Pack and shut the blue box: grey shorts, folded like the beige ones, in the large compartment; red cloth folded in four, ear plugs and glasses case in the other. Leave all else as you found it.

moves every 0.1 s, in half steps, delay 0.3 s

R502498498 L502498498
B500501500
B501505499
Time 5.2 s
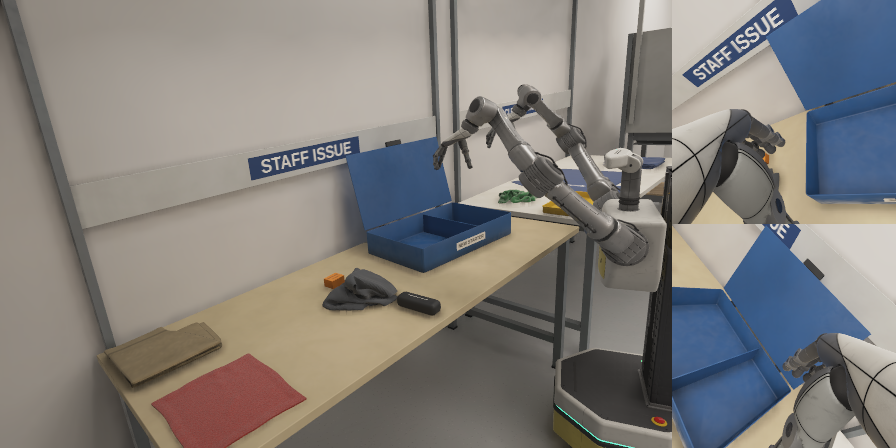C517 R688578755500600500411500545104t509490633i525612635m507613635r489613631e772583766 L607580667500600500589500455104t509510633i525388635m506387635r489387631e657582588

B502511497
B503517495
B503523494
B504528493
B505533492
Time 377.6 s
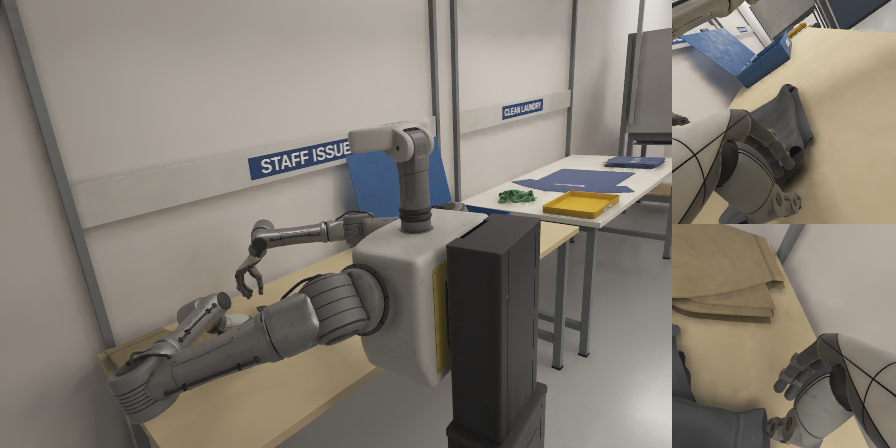C517 R410664606519598498403519513029t515528635i525573635m507573635r489574631e512608587 L418676533511598515443518420027t515471634i525427635m507428635r489427631e399621420

R544464482499508508500t499496500i500504500m500504500r500504500 L484444499494466503500t499504500i500496500m500496500r500496500
R542468483499510506500t500499500i500501500m500501500r500501500 L483452497494466503500t500501500i500499500m500499500r500499500
R538472483499510504500t499496500i500503500m500504500r500503500 L481460497494466503500t499504500i500496500m500496500r500496500
R536474484501510504500t500499500i500501500m500501500r500501500 L481464495496466501500t500501500i500499500m500499500r500499500
R536478484500510502500t500497500i500503500m500503500r500503500 L481466495496466499500t499504500i500497500m500496500r500497500
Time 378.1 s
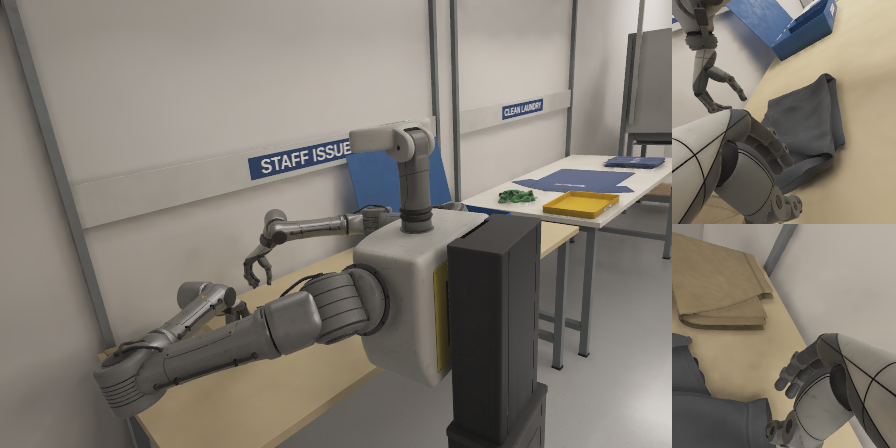C517 R418654602512599499403512520035t514525634i525576635m507576635r489577631e527607596 L413663532505599512468513406034t514474634i525424635m507424635r489424631e397613415

R536478484500510502500t500499500i500501500m500501500r500501500 L479468497496468499500t500501500i500499500m500499500r500499500
R536478484501510504500t500497500i500503500m500503500r500503500 L479468497496468501500t499503500i500497500m500497500r500497500
R538478485501510504500t500499500i500501500m500501500r500501500e530492511 L479470497496466501500t500501500i500499500m500499500r500499500e496484513
R538480485500510502500t500497500i500503500m500503500r500503500 L479470497496466501500t500503500i500497500m500497500r500497500e496486515
R538482483500508502500t500499500i500501500m500501500r500501500 L479470497496466501500t500501500i500499500m500499500r500499500
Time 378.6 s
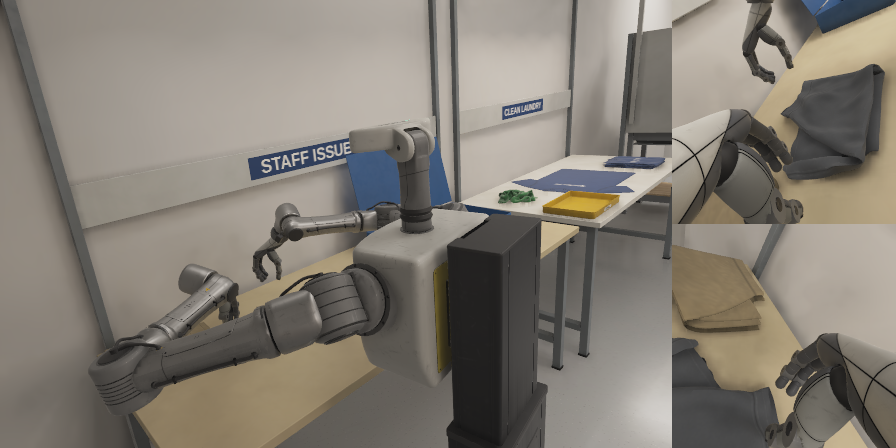C517 R429647597507600499405507530042t514522634i525580635m506580635r489581631e537607600 L407652531502600508501508400043t514478634i525420635m507420635r489419631e396611414

R538484483501510504500t500497500i500503500m500503500r500503500 L477474498494466501500t500503500i500497500m500497500r500497500
R540486483501510504500t500499500i500501500m500501500r500501500 L478476500494466501500t500501500i500499500m500499500r500499500
R540490483500510502500t500497500i500503500m500503500r500503500 L478476502496466501500t500503500i500497500m500497500r500497500
R538490483500510502500t500499500i500501500m500501500r500501500 L478478500496468501500t500501500i500499500m500499500r500499500
R532492484500508502500t500497500i500502500m500502500r500502500 L482484499496474501500t500503500i500498500m500498500r500498500
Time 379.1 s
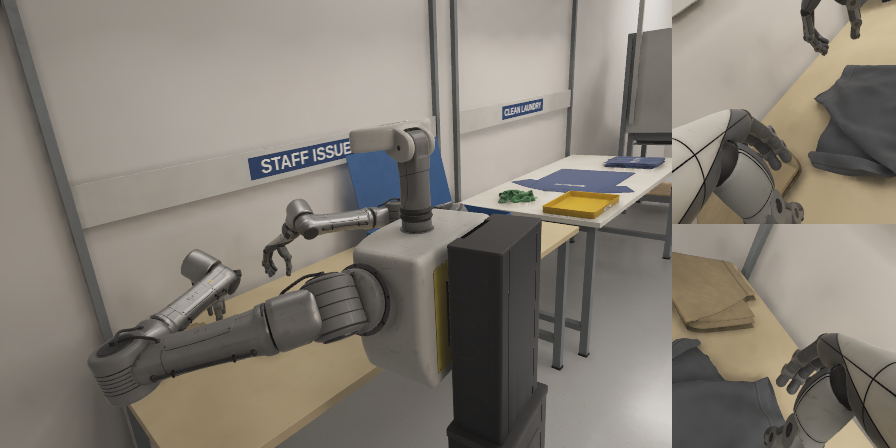C517 R438642593503600499408503539048t513519634i525583635m507583636r488584631e547606603 L400645531500600504532504405048t513481634i525417635m507417635r489417631e396608417

R522496488500504502500 L488488500498482500500
R513498494 L496494499498490500500
hold
hold
hold
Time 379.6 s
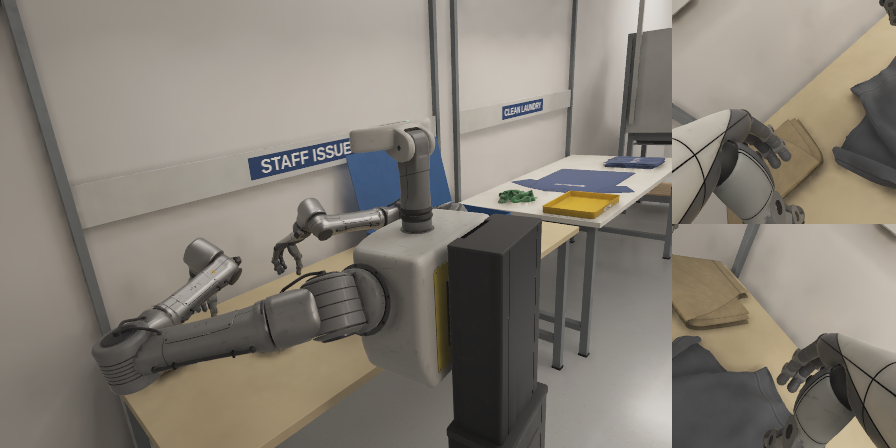C517 R446641590500600500411500545053t513516634i525585635m507586636r488586631e554606604 L395641531500600501554501416053t513484634i525415635m507414635r488414631e395606422

hold
hold
B496499498
B484498492
B469496483
B455494475
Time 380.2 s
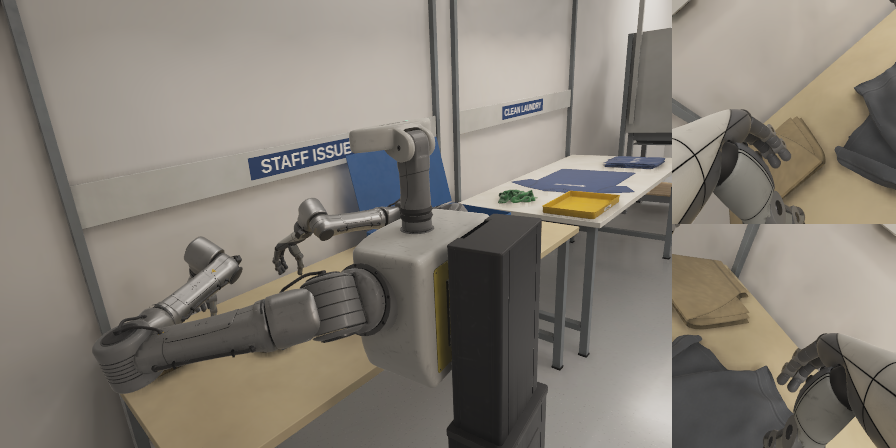C517 R447641590500600500411500546055t513515634i525586635m507586636r488587631e554606604 L395641531500600500557500418055t513485634i525414635m507414635r488414631e395606422

B448492471
B446492471
R498502502500502500500 B452493474
L492506503 B463495480
B479497488
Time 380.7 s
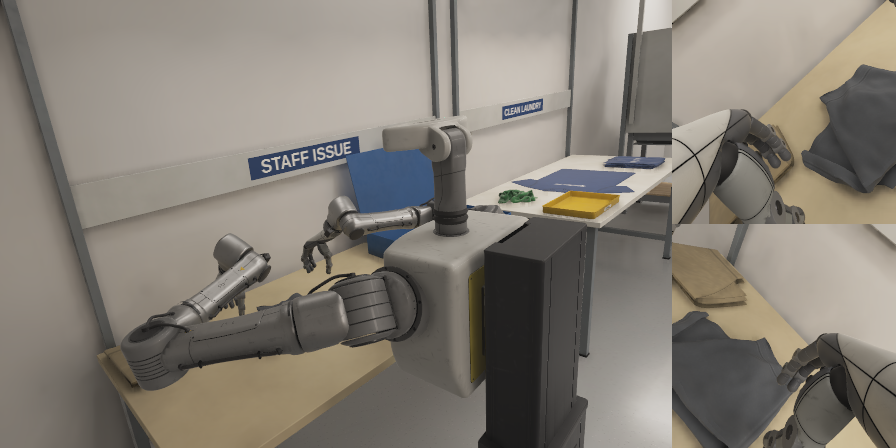C517 R471640586500600500414500551055t513515634i525586635m507586636r488587631e579606594 L415640530500600500551500414055t513485634i525414635m507414635r488414631e408605422

hold
hold
R498500500
hold
hold
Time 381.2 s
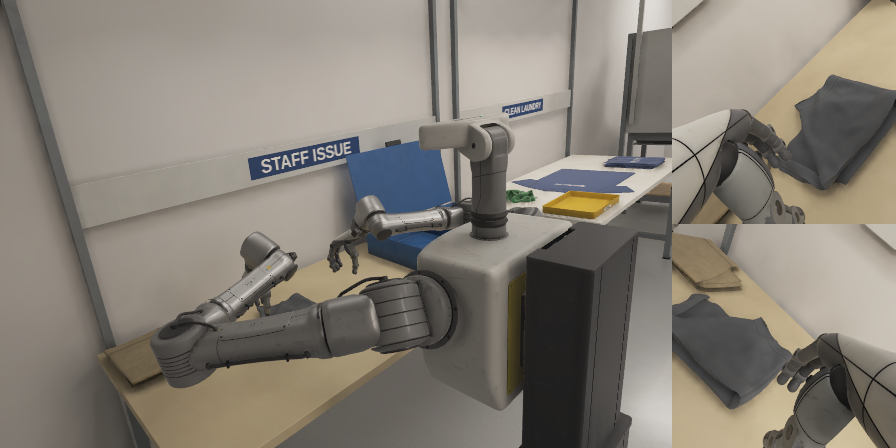C517 R493641582500600500418500557055t513515634i525586635m507586636r488587631e601607582 L434641530500600500546500411055t513485634i525414635m507414635r488414631e420606423

hold
hold
hold
R485512494503500504500t500501500i500499500m500499500r500499500 L509512515505500503500i500499500r500499500
R470524489505500507500t500503500i500498500m500498500r500498500 L520526531511500506500t500501500m500499500
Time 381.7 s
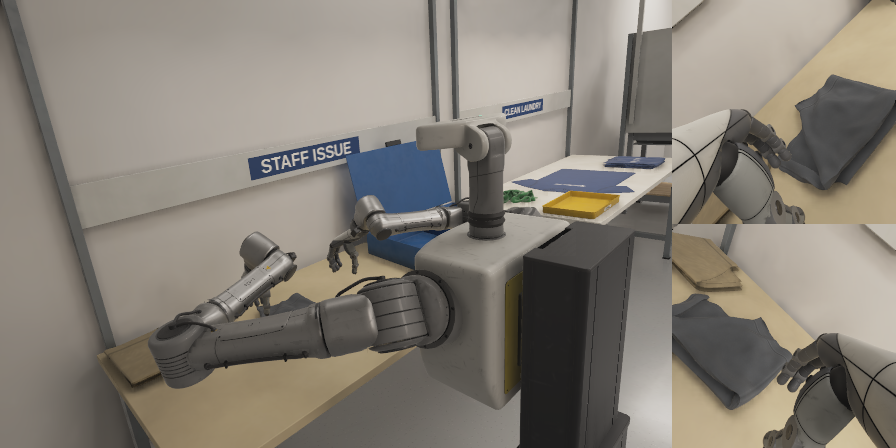C517 R493640581500600500418500557055t513515634i525586635m507586636r488587631e601606583 L434640530500600500546500411055t513485634i525414635m507414635r488414631e420606422

R455542485508498509500t500503500m500499500r500496500 L527544548517502507500i500498500r500498500
R444554483508498511500t501511498i499495499m500497499r500494500 L528558558522502508500m500499500
R444560483509498515500t500502500i500497500m500497500r500498500 L528562554524502512500t500502500i500498500m500498500r500498500
R453558486511498514500t500503500i500496500m500495500r500497500 L524560547522502512500
R463556488510498512500i500500501m500499500 L519556537520502511500
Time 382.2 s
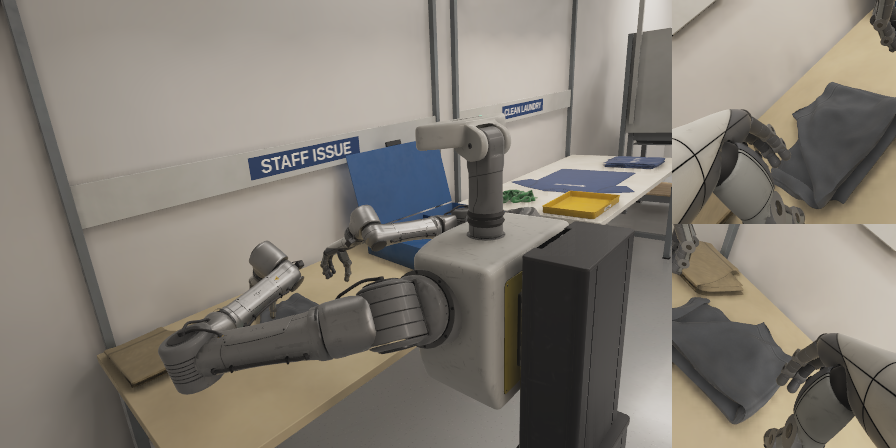C517 R485647580495600504418494556050t513518634i525584635m507585636r488584631e597611581 L437647538496600509545510411057t513485634i525413635m507413635r488412631e422612426

R468554491508500511500t501509499i500496500m500498500r500497500 L513556530518500509500
R473554495506500511500t500501500i500499500 L508556523517500507500e527556502
R479550497506500509500t500501500i500497500 L507552519515500506500
R487540498505500507500t500506499i500495499m500497499e496530487 L504540511513500506500
R494526499503500506500t500499500i500499500m500498500 L503528506509500505500
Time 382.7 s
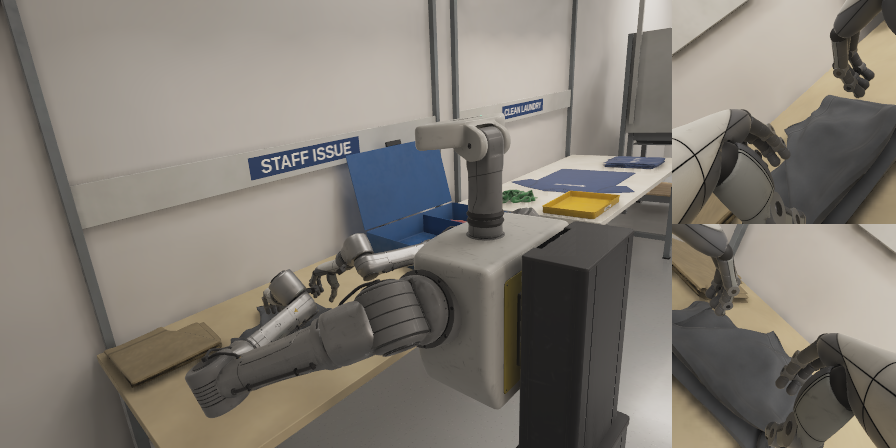C517 R473663577485598511418482555038t515526634i525579636m507581635r488579631e589626576 L441663550487596526542529414060t512487634i525411635m507411635r488411631e429631431

R500512498503500504500 L502514500
R502504498
L502498498502500500500
hold
hold
